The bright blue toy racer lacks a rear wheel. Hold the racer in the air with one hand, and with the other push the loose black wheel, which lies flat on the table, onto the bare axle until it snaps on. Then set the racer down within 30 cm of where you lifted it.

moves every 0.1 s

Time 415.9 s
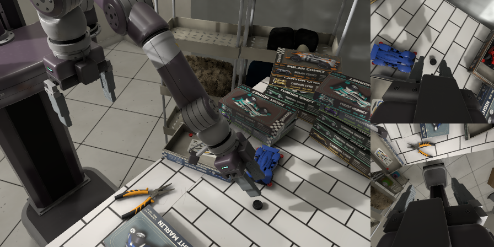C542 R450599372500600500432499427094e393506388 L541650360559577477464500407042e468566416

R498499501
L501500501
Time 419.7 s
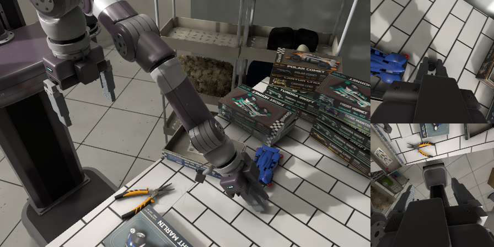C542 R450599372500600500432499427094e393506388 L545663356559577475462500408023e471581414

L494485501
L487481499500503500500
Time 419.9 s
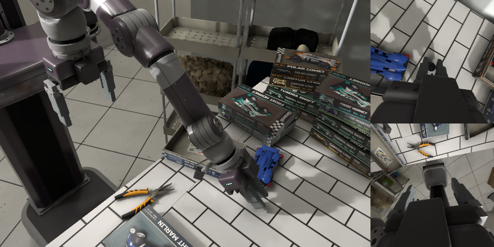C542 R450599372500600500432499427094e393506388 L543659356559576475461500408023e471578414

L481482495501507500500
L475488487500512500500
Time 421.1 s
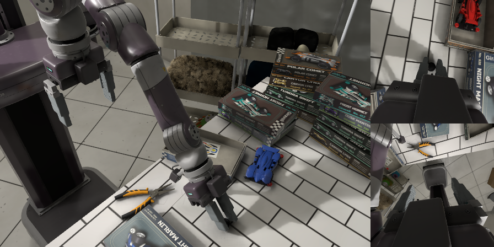C542 R450599372500600500432500427094e393506388 L522662342545576454428500430023e464574412

L499500501
hold
hold
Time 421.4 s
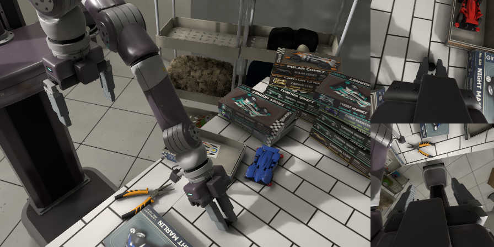C542 R449599372500600500432500427094e393506388 L522663342545576454428500430023e464574412

L499499501500500500540
L499499501500500500540
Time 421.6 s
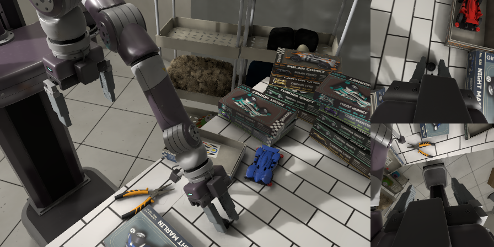C542 R449599372500600500432500427094e393506388 L522663342545577454428500430049e464574412

L499499501500500500540
L499499500500500500516
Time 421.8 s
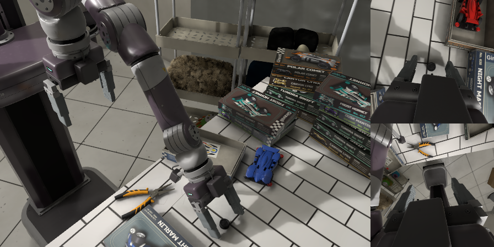C542 R449599372500600500432500427094e393506388 L522663342545577454428500430079e464574412

hold
hold
L499498501
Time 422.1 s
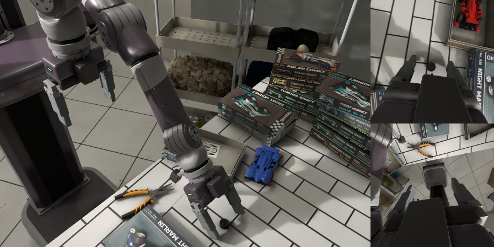C542 R449599372500600500432500427094e393506388 L522663342545577454428500430079e464574412

hold
Re501501498 Le498505502
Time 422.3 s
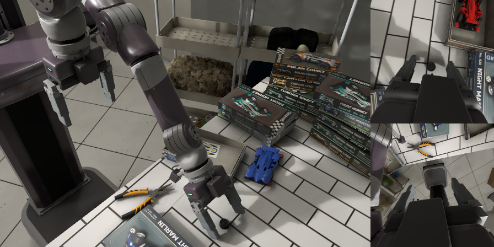C542 R449599372500600500432500427094e393506388 L522663342545577454428500430079e464574412

hold
L499497501e498503502
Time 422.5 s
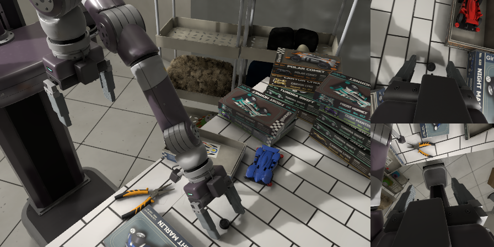C542 R449599372500600500432500427094e393506388 L522663342545577454428500430079e464575412

L498489502501502499500e499493503
L496479503502504499500
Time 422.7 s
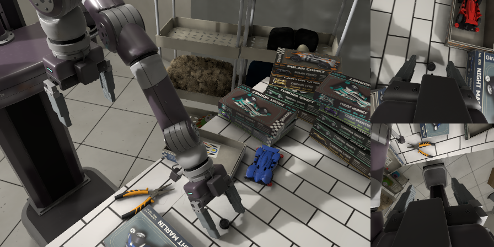C542 R450599372500600500432500427094e393505388 L522661343545577454428501431079e463574413

L495467503504506500500
L495461505505507500500
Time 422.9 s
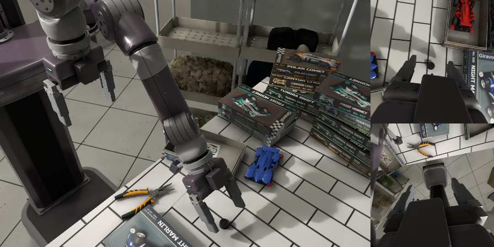C542 R449599372499600500432499427094e394505388 L521655343543578454425503434079e464566412

L497460507506508499500
L499467511507509499500
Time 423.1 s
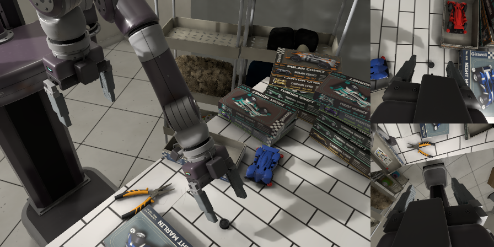C542 R449599372500600500432499427094e394505388 L521646344541579455421506439079e466554412

L503480515507510500500
L506491519507510500500
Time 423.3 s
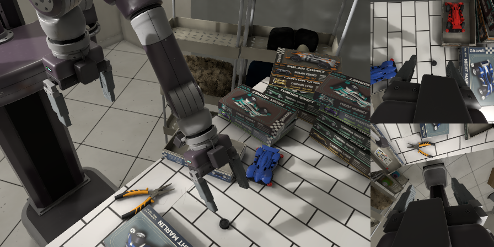C542 R449599372500600500432500427094e394505388 L522641347539581456417510445079e468546412

L508497519507510500500
L512498522508513500500
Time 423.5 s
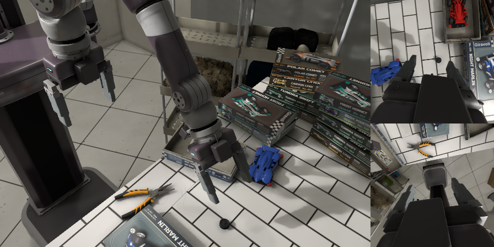C542 R450599372500600500432500427094e394505388 L524641351536583458414513451079e470544413

L514500526509515500500
L515500529510516499500
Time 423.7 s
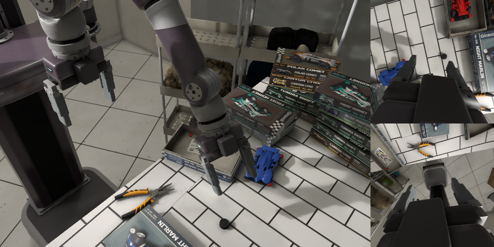C542 R449599372500600500432500427094e394505388 L527641356531586460409515462079e473544416

L516500529510516499500
L516501529510515499500
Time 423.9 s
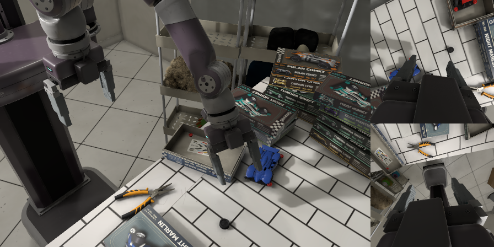C542 R449599372500600500432500427094e394505388 L530641361529588462406518471079e476545420

L516501529510515499500
L515500529510515499500
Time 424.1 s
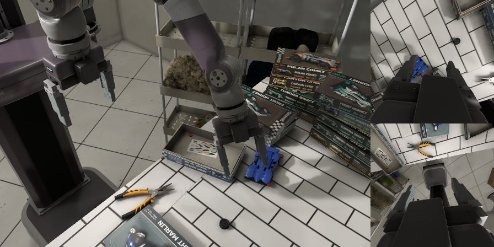C542 R450599372500600500432500427094e394505388 L534642369524591466403521487079e479545422

L515500529510515499500
L516500529511515498500
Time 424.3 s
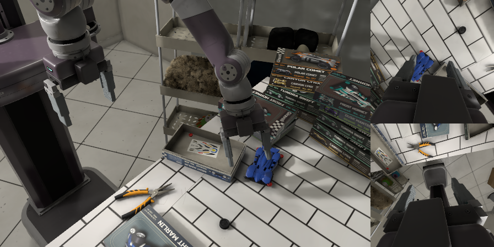C542 R450599372500600500432500427094e394505388 L538642375521593470402522499079e481546425

L516500529511515498500
L516500528510515499500
